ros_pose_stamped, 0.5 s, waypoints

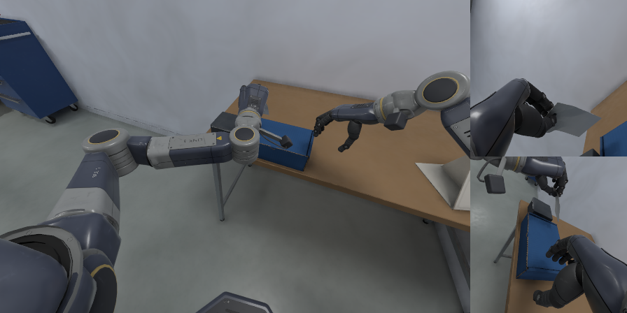R 573 -154 962, 6 12 -99, 56 82 13, 64, tips 15 7 124, 21 86 126, 4 86 125, -13 87 122, -27 89 109. L 650 80 1014, 83 20 -53, -56 14 -82, 0, tips 15 -41 123, 21 -52 125, 4 -51 125, -13 -48 121, -28 -49 109. Base. Head 13 45. Camera 113 18 1308, 68 16 -71, 23 -97 0
right_pose: {position: {x: 0.5726, y: -0.1545, z: 0.9624}, orientation: {x: 0.293, y: 0.954, z: 0.066, w: 0.012}}
right_gripper: {position: 0.0637}
right_thumb: {thumb_x: 0.0147, thumb_y: 0.0075, thumb_z: 0.1243}
right_index: {index_x: 0.0209, index_y: 0.0861, index_z: 0.1259}
right_middle: {middle_x: 0.0039, middle_y: 0.0862, middle_z: 0.1248}
right_ring: {ring_x: -0.0126, ring_y: 0.0871, ring_z: 0.1216}
right_little: {little_x: -0.0275, little_y: 0.0890, little_z: 0.1092}
left_pose: {position: {x: 0.6502, y: 0.0796, z: 1.0138}, orientation: {x: -0.606, y: 0.629, z: -0.246, w: 0.421}}
left_gripper: {position: 0.0000}
left_thumb: {thumb_x: 0.0152, thumb_y: -0.0407, thumb_z: 0.1235}
left_index: {index_x: 0.0215, index_y: -0.0516, index_z: 0.1251}
left_middle: {middle_x: 0.0043, middle_y: -0.0514, middle_z: 0.1254}
left_ring: {ring_x: -0.0126, ring_y: -0.0481, ring_z: 0.1212}
left_little: {little_x: -0.0276, little_y: -0.0489, little_z: 0.1091}
base: {forward: 0.0000, left: 0.0000, turn_left: 0.000}
head: {pan: 0.234, tilt: 0.792}

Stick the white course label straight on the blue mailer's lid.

right_pose: {position: {x: 0.6517, y: -0.1706, z: 0.9431}, orientation: {x: 0.346, y: 0.938, z: -0.012, w: -0.006}}
right_gripper: {position: 0.0630}
right_thumb: {thumb_x: 0.0149, thumb_y: 0.0071, thumb_z: 0.1242}
right_middle: {middle_x: 0.0039, middle_y: 0.0864, middle_z: 0.1248}
right_ring: {ring_x: -0.0126, ring_y: 0.0866, ring_z: 0.1215}
left_pose: {position: {x: 0.6439, y: -0.0279, z: 1.0093}, orientation: {x: -0.594, y: 0.636, z: -0.241, w: 0.430}}
left_thumb: {thumb_x: 0.0160, thumb_y: -0.0524, thumb_z: 0.1189}
left_index: {index_x: 0.0206, index_y: -0.0446, index_z: 0.1224}
left_middle: {middle_x: 0.0044, middle_y: -0.0465, middle_z: 0.1228}
left_ring: {ring_x: -0.0126, ring_y: -0.0492, ring_z: 0.1211}
left_little: {little_x: -0.0275, little_y: -0.0494, little_z: 0.1091}
base: {forward: -0.0005, left: -0.0003, turn_left: 0.001}
head: {pan: 0.232, tilt: 0.792}
